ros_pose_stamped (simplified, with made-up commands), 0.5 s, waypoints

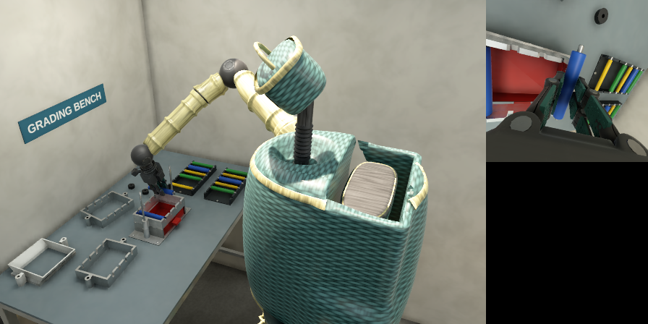R 751 -273 128, 3 -39 -92, 5 -92 39, 21. Base. Camera -201 869 1084, 38 -78 -50, -90 -43 -1
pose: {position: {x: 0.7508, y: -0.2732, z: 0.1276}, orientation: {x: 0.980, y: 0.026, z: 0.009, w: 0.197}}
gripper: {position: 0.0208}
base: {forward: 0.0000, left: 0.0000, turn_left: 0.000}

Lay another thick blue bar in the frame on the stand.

pose: {position: {x: 0.7235, y: -0.2711, z: 0.1154}, orientation: {x: 0.976, y: 0.028, z: 0.005, w: 0.217}}
gripper: {position: 0.0160}
base: {forward: 0.0001, left: 0.0000, turn_left: 0.001}
